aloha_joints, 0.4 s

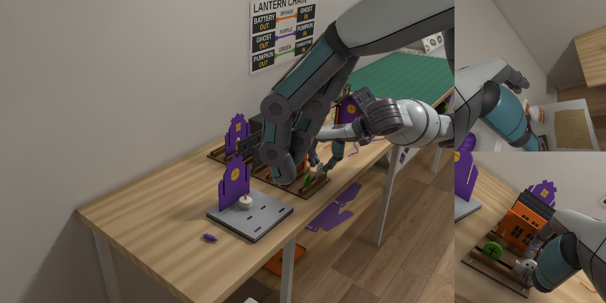R joints 45 48 -33 134 9 -96 65, 616 -256 69, 19 -8 -98, 92 -33 21, 18, tips 22 38 153, 30 77 155, 6 77 154. L joints 43 91 26 110 94 -97 21, 504 545 524, 0 0 -100, -100 0 0, 119, tips 21 14 152, 30 -130 154, 6 -130 154. Torso joints 470. Base. Camera 528 810 667, 31 -83 -47, -94 -34 -2
[0.758, 1.587, 0.450, 1.927, 1.636, -1.698, 0.366, 1.00, 0.021, 0.014, 0.152, 0.030, -0.130, 0.154, 0.006, -0.130, 0.154, 0.788, 0.839, -0.577, 2.345, 0.163, -1.674, 1.129, 0.15, 0.022, 0.038, 0.153, 0.030, 0.077, 0.155, 0.006, 0.077, 0.154, 0.470, 0.000, 0.000, 0.000]

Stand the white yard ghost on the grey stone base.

[0.758, 1.587, 0.450, 1.927, 1.636, -1.698, 0.366, 1.00, 0.021, 0.014, 0.152, 0.030, -0.130, 0.154, 0.006, -0.130, 0.154, 0.788, 0.839, -0.576, 2.345, 0.164, -1.674, 1.129, 0.08, 0.021, 0.041, 0.153, 0.030, 0.071, 0.155, 0.006, 0.073, 0.154, 0.470, 0.000, 0.000, 0.000]
